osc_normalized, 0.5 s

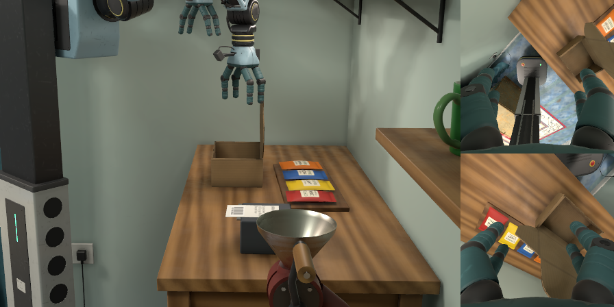R 294 -423 269, 0 1 -100, 16 99 1, 90, tips 19 -53 132, 19 53 132, -19 53 132, -19 -53 132. L 468 -75 421, 0 0 -100, 0 -100 0, 112, tips 19 66 131, 19 -66 131, -19 -66 131, -19 66 131. Base. Camera -913 -1518 524, 70 67 -25, 69 -73 0

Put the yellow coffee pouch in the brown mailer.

[-0.409, -0.244, -0.588, 0.007, -0.008, -0.257, -0.56, 0.000, 0.003, -0.007, 0.000, 0.006, -0.007, 0.000, 0.006, -0.007, 0.000, -0.006, -0.007, 0.002, 0.000, -0.001, 0.000, 0.000, 0.000, -1.00, 0.000, 0.000, 0.000, 0.000, 0.000, 0.000, 0.000, 0.000, 0.000, 0.000, 0.000, 0.000, 0.000, 0.000, 0.000]
